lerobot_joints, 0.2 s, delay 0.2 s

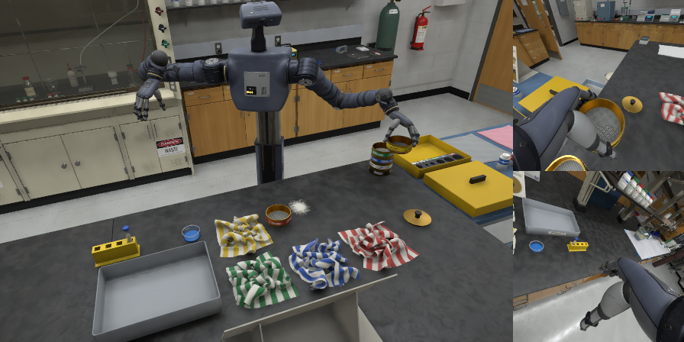R joints 78 83 -52 128 -107 92 -124, 440 -369 402, 0 0 -100, 96 -27 0, 96, tips 15 -12 123, 21 106 124, 4 106 125, -13 107 122, -28 104 102. L joints -45 26 74 118 53 -64 51, 231 649 226, 54 -12 -84, -24 -97 -1, 96, tips 15 13 123, 21 -104 125, 4 -102 125, -12 -99 122, -28 -98 106. Torso joints 867. Base. Camera 1608 365 899, -82 -22 -52, -22 97 -5
{"right_j1.pos": 78.2, "right_j2.pos": 83.5, "right_j3.pos": -52.0, "right_j4.pos": 127.7, "right_j5.pos": -106.6, "right_j6.pos": 91.9, "right_j7.pos": -124.1, "right_grip.pos": 100, "right_thumb_x.pos": 14.9, "right_thumb_y.pos": -12.1, "right_thumb_z.pos": 123.1, "right_index_x.pos": 21.1, "right_index_y.pos": 105.7, "right_index_z.pos": 124.2, "right_middle_x.pos": 4.0, "right_middle_y.pos": 106.3, "right_middle_z.pos": 125.3, "right_ring_x.pos": -12.5, "right_ring_y.pos": 106.7, "right_ring_z.pos": 121.6, "right_little_x.pos": -28.2, "right_little_y.pos": 104.4, "right_little_z.pos": 102.2, "left_j1.pos": -45.5, "left_j2.pos": 25.6, "left_j3.pos": 73.9, "left_j4.pos": 118.4, "left_j5.pos": 53.3, "left_j6.pos": -63.8, "left_j7.pos": 50.6, "left_grip.pos": 100, "left_thumb_x.pos": 14.6, "left_thumb_y.pos": 12.7, "left_thumb_z.pos": 122.7, "left_index_x.pos": 20.9, "left_index_y.pos": -104.2, "left_index_z.pos": 124.7, "left_middle_x.pos": 4.0, "left_middle_y.pos": -102.5, "left_middle_z.pos": 125.4, "left_ring_x.pos": -12.4, "left_ring_y.pos": -99.3, "left_ring_z.pos": 121.8, "left_little_x.pos": -27.5, "left_little_y.pos": -97.7, "left_little_z.pos": 105.6, "t1.pos": 867.4, "forward.pos": 0.0, "left.pos": 0.0, "turn_left.pos": 0.0}

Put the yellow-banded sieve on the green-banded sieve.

{"right_j1.pos": 78.3, "right_j2.pos": 83.5, "right_j3.pos": -51.9, "right_j4.pos": 127.6, "right_j5.pos": -106.5, "right_j6.pos": 92.1, "right_j7.pos": -124.2, "right_grip.pos": 100, "right_thumb_x.pos": 14.9, "right_thumb_y.pos": -12.0, "right_thumb_z.pos": 123.1, "right_index_x.pos": 21.1, "right_index_y.pos": 105.6, "right_index_z.pos": 124.3, "right_middle_x.pos": 3.9, "right_middle_y.pos": 106.3, "right_middle_z.pos": 125.3, "right_ring_x.pos": -12.6, "right_ring_y.pos": 106.7, "right_ring_z.pos": 121.6, "right_little_x.pos": -28.2, "right_little_y.pos": 104.3, "right_little_z.pos": 102.2, "left_j1.pos": -48.6, "left_j2.pos": 15.1, "left_j3.pos": 81.9, "left_j4.pos": 120.2, "left_j5.pos": 66.4, "left_j6.pos": -64.1, "left_j7.pos": 33.2, "left_grip.pos": 89, "left_thumb_x.pos": 13.7, "left_thumb_y.pos": -23.4, "left_thumb_z.pos": 126.7, "left_index_x.pos": 18.7, "left_index_y.pos": -82.4, "left_index_z.pos": 128.6, "left_middle_x.pos": 5.1, "left_middle_y.pos": -87.7, "left_middle_z.pos": 126.0, "left_ring_x.pos": -11.5, "left_ring_y.pos": -93.0, "left_ring_z.pos": 122.5, "left_little_x.pos": -27.5, "left_little_y.pos": -97.6, "left_little_z.pos": 105.6, "t1.pos": 866.6, "forward.pos": 0.0, "left.pos": 0.0, "turn_left.pos": 0.0}
